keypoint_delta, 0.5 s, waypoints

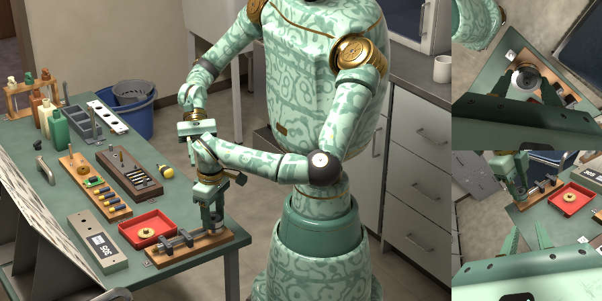R -107 1092 1835, 11 57 -81, -99 2 -13, 34. L -71 1154 1643, 1 100 0, -51 0 -86, 57. Base. Camera 1220, -2 50 87, 100 3 0

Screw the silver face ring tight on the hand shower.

R500500500 L500500499539500481462500524 B500500500
